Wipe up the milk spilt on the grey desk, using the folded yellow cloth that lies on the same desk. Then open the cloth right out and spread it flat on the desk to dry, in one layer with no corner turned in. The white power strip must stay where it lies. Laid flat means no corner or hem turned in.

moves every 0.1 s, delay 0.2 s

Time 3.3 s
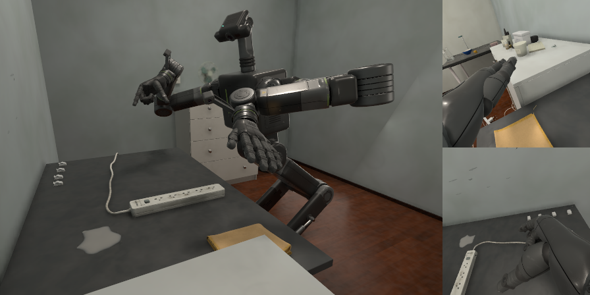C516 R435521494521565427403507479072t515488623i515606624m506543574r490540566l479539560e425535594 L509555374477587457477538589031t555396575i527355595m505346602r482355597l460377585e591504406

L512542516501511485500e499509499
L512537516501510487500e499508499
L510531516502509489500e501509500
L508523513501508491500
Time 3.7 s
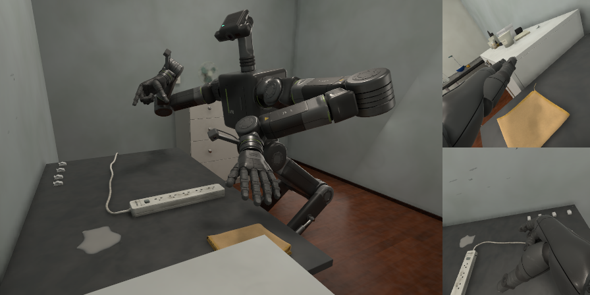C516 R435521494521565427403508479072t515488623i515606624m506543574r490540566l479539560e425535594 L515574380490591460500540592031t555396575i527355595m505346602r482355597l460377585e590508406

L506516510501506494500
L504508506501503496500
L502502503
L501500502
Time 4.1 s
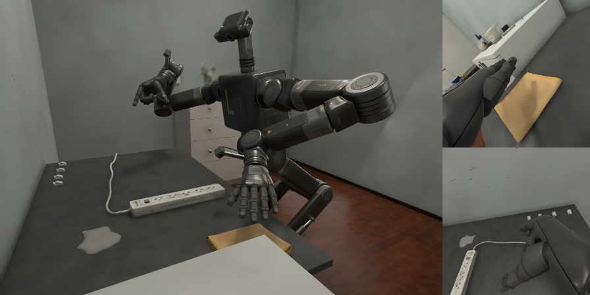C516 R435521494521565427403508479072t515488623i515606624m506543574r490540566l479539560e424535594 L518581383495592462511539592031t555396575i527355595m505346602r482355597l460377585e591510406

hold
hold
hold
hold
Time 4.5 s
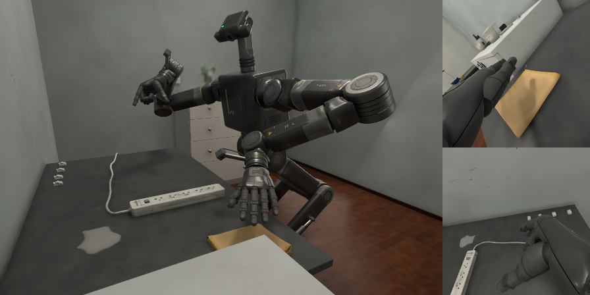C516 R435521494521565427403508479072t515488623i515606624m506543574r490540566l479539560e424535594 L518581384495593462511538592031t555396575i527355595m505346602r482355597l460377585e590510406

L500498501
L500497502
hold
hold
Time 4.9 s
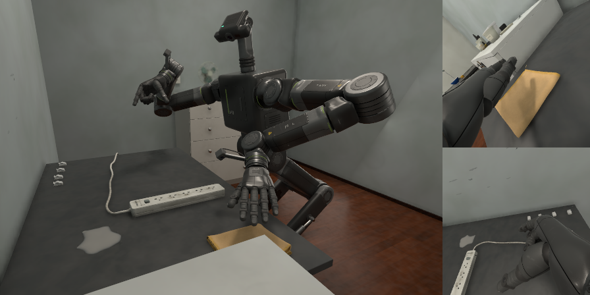C516 R435521494521565427403508479072t515488623i515606624m506543574r490540566l479539560e424535594 L518581384495593462511538592031t555396575i527355595m505346602r482355597l460377585e590510406

hold
L499509501
L498521501
L497534501500501500500
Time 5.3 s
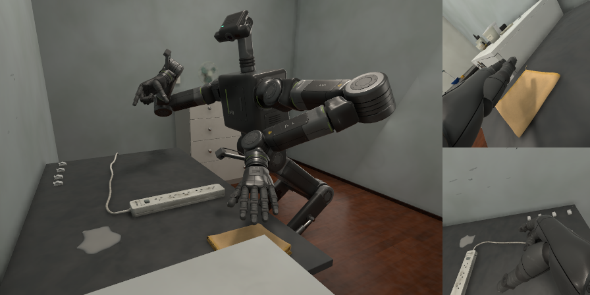C516 R435521495521565427403508479072t515488623i515606624m506543574r490540566l479539560e424535594 L518582384495592462511538592031t555396575i527355595m505346602r482355597l460377585e590511405

L496539501
L498528502
L499512502
hold
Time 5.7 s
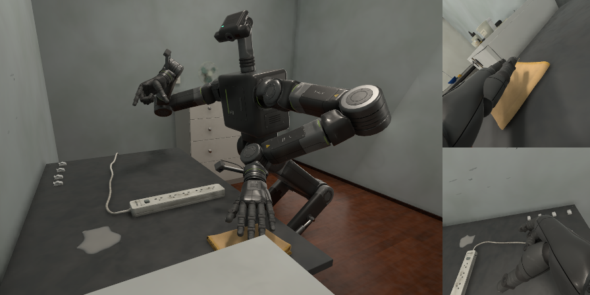C516 R435521494521565427403508479072t515488623i515606624m506543574r490540566l479539560e424535594 L517596384495593463512538592031t555396575i527355595m505346602r482355597l460377585e587521404

hold
hold
L500499500
L500502500
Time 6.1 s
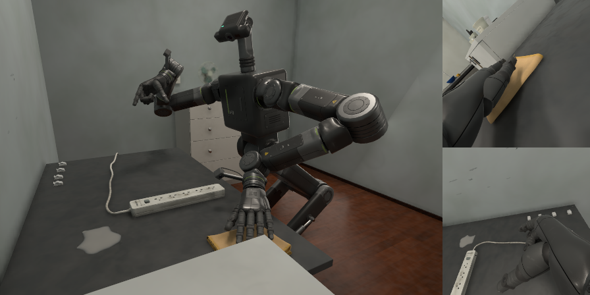C516 R435521495521565427403508479072t515488623i515606624m506543574r490540566l479539560e424535594 L517596384495593462512538592031t555396575i527355595m505346602r482355597l460377585e587522404

L501504501499500500500
L501505501
L501505501
L500505501
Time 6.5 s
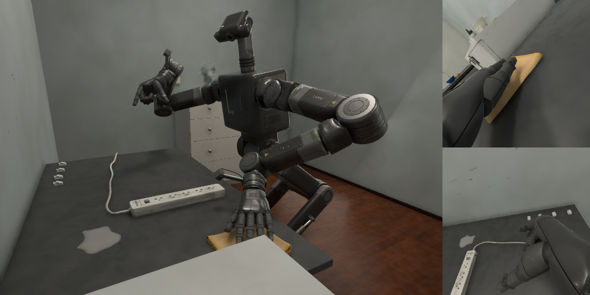C516 R435521494521565427403508479072t515488623i515606624m506543574r490540566l479539560e424535594 L517598384495592462512539591031t555396575i527355595m505346602r482355597l460377585e587523404

L500505501
L500505501
L500505501
L500505501
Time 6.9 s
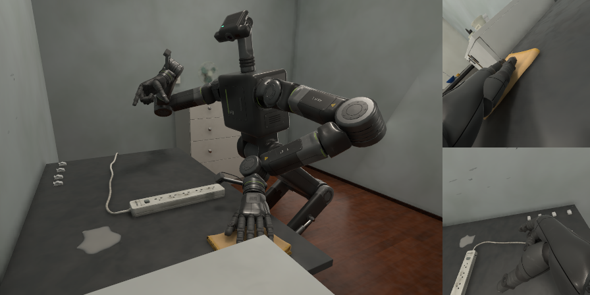C516 R435521494521565427403508479072t515488623i515606624m506543574r490540566l479539560e424535594 L517600384495592462512539591031t555396575i527355595m505346602r482355597l460377585e586525405

L500505501
L500506501
L501507501r500502502
L500499500500500500500m500503502
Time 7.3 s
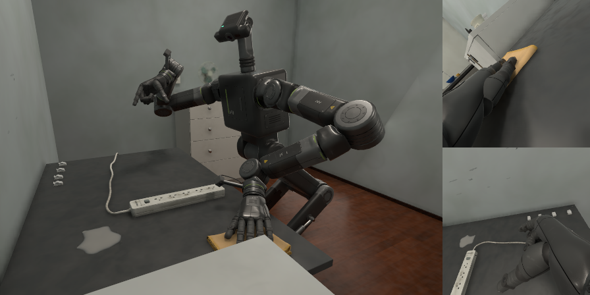C516 R435521495521565427403508479072t515488623i515606624m506543574r490540566l479539560e424535594 L517602384495592461512540591032t555396575i527354595m504345600r482354596l460377585e586527405

L500498501501500500500t501500500i500501501r500503504l500500501
Li500502501m500504503
Lm500503503
Li500502502m500503504r500503503
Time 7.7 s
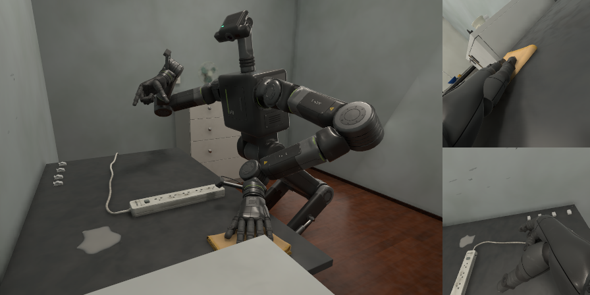C516 R435521495521565427403508479072t515488623i515606624m506543574r490540566l479539560e424535594 L517602384495591460512541591031t556396574i527355595m504346600r482354596l460377585e586527405

Lm500504505
Li500502503m500503504
L500501501502500500500
L498501501503502500500
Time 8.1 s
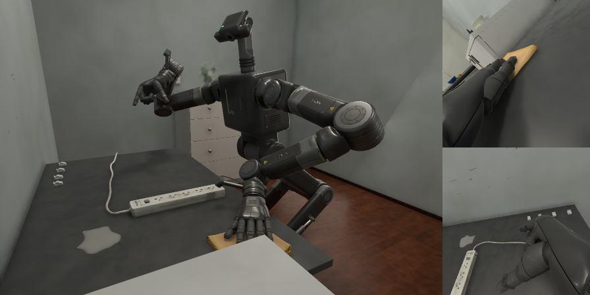C516 R435521495521565427403508479072t515488623i515606624m506543574r490540566l479539560e424535594 L517602384495591460512541591030t556396574i527356596m504347601r482355597l460377585e586527405

L494502500503505500500
L488503499502508500500i500502502m500503504
L483504497502511500500
L480503497503513500500
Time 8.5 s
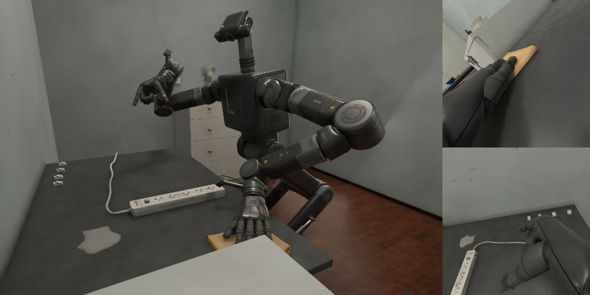C516 R435521495521565427403507479072t515488623i515606624m506543574r490540566l479539560e424535594 L515602383493592460516540590030t556396574i526356596m504346601r482355597l460377585e586526405

L480503496503515499500i501502503
L479503496503515499500m501504505r502503503
L479504495503515499500r502503504
L479504495504515499500i502503503m502505505
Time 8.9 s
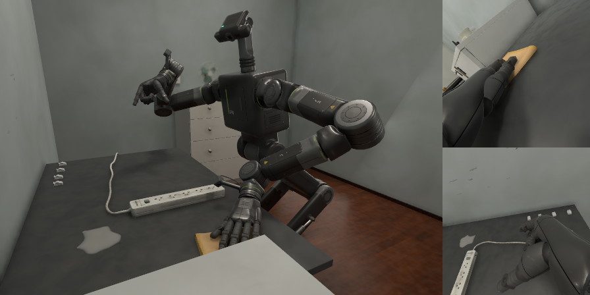C516 R435521495521565427403507479072t515488623i515606624m506543574r490540566l479539560e424535594 L508602382487592462530540586030t556396574i526356596m503345601r481355597l460377585e586526405

L480504495504515499500
L480504496504515499500i502503504m502506506
L479505497504515498500
L480505498504515498500i501504504r502504504
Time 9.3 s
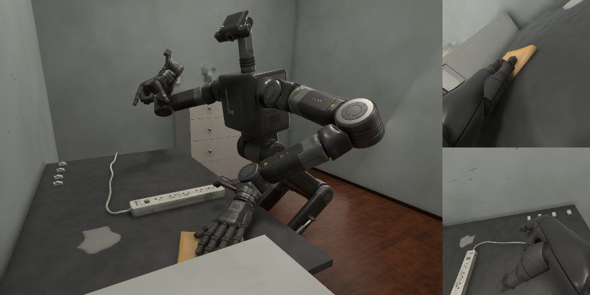C516 R435521495521565427403507479072t515488623i515606624m506543574r490540566l479539560e424535594 L499602380480592466546540580030t556396574i527356596m504346601r482354597l460377585e586525404

L482505498504514498500i501502502
L484505498503515498500i501503502m502506507r501504504
L484505499503515498500i501504504
L484505499503515498500r501504505
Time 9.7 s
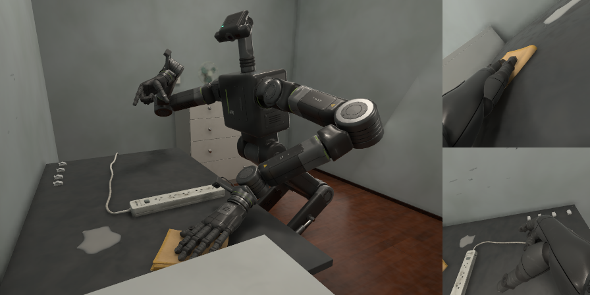C516 R435521495521565427403507479072t515488623i515606624m506543574r490540566l479539560e424535594 L492602378475592470560539570030t556396574i527356596m504346601r483355597l460377585e585526404

L484505499504515498500
L483506499503515497500m501507507
L483506500503515497500
L484506500503515497500
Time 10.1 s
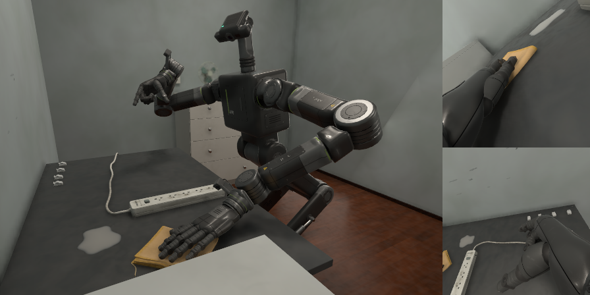C516 R435521495521565427403507479072t515488623i515606624m506543574r490540566l479539560e424535594 L485601377469592475572539557030t556396574i527357597m505346601r483355597l460377585e584527404

L484506500503515497500
L484507499503515497500
L484507500503514497500i501503504
L486507500502513497500r501504503
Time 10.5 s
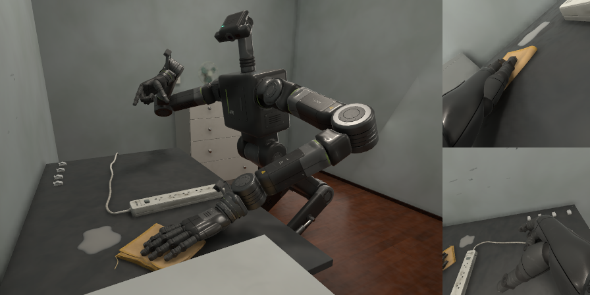C516 R435521495521565427403507479072t515488623i515606624m506543574r490540566l479539560e424535594 L478601376465592481582539543029t556396574i527357597m504347602r483355598l460377585e582529403

L489507501502510497500
L495507502502507497500i501503503
hold
L501508504r500503503
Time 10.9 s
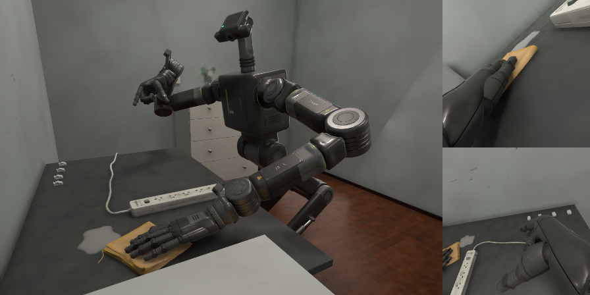C516 R435521495521565427403507479072t515488623i515606624m506543574r490540566l479539560e424535594 L471601375463592488587539529029t556396574i527357598m504347602r483356598l460377585e578530402

L502508505m501505506
Li500502502
hold
Lr500502504
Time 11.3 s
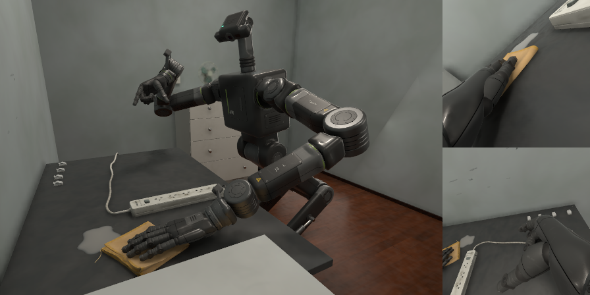C516 R435521495521565427403507479072t515488623i515606624m506543574r490540566l479539560e424535594 L471601375463592488587539529029t556396574i527357598m504347602r483356598l460377585e578530402

Li500502502
Lr500502503
Lr500502502
Lr500501501
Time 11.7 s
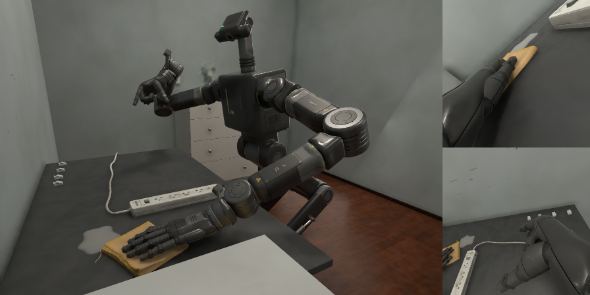C516 R435521495521565427403507479072t515488623i515606624m506543574r490540566l479539560e424535594 L471601375463592488587539529029t556396574i527357597m504347602r483355598l460377585e578530402

L501508505i500502502r500502502
L498508505
L495508505501502497500m501506506r500503503
L492508505
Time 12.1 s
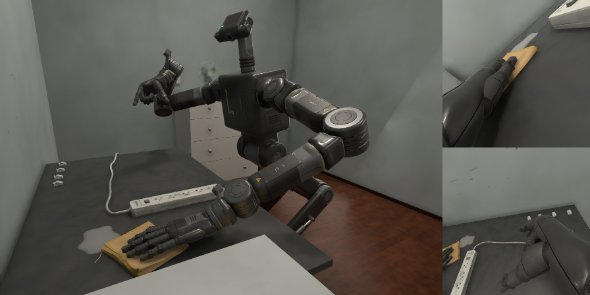C516 R435521495521565427403507479072t515488623i515606624m506543574r490540566l479539560e424535594 L471601375463592488587539529029t556396574i527357597m504346602r482355597l460377585e577530402

L490508504501502497500i501501502
L489508504501502496500
L489508505502502496500
L489508505502502496500
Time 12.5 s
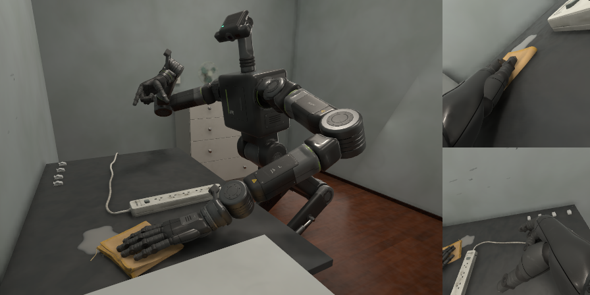C516 R435521495521565427403507479072t515488623i515606624m506543574r490540566l479539560e424535594 L467601375462592488588540527030t556396574i527356596m504346602r482355597l460377585e574531401

L489508505501502497500r500503503
L489508505501503497500
L488508505i500503503
L488508505502502496500
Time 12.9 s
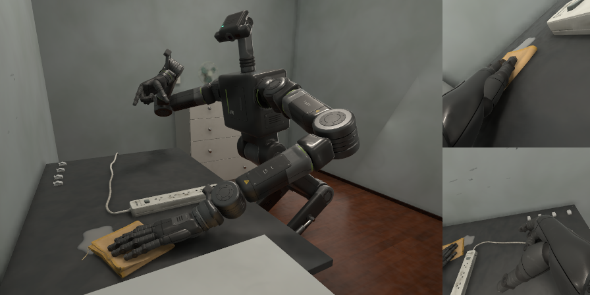C516 R435521495521565427403507479072t515488623i515606624m506543574r490540566l479539560e424535594 L462602376462592490588540524030t556396574i527356596m504346601r482355597l460377585e569531400

L488508506501502496500
L489508505501502496500
L488508506501503496500m501506507
L488508506
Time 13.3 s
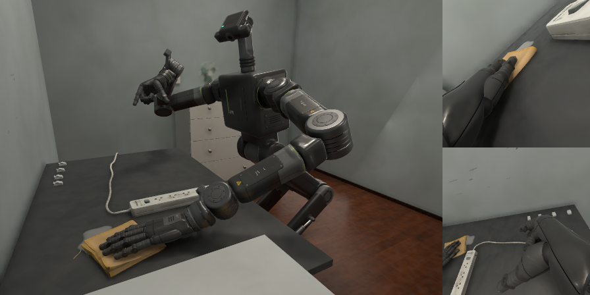C516 R435521495521565427403507479072t515488623i515606624m506543574r490540566l479539560e424535594 L457601376462592490589540523029t556396574i526357597m504346602r482355597l460377585e565531400

L488508506
L488508507
L488508507m502507507
L488508508r501503503
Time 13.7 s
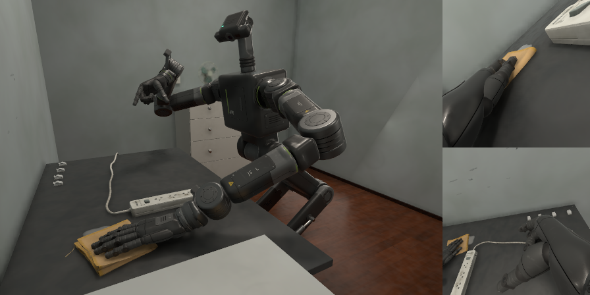C516 R435521495521565427403507479072t515488623i515606624m506543574r490540566l479539560e424535594 L453601377461592491589540521029t556396574i526357597m504346602r482355597l460377585e560531399

L488508508i501502502
L488509508r501502503
L488508508
L488508508
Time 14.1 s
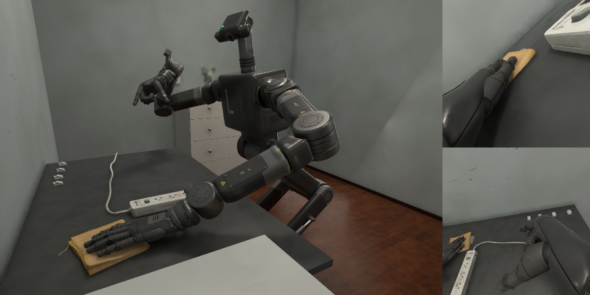C516 R435521495521565427403507479072t515488623i515606624m506543574r490540566l479539560e424535594 L448601378461592491589540522029t556396574i526357597m504347602r482355597l460377585e557532399

L488508508i502502503
L488508508
L488508509
L489508508i501502502
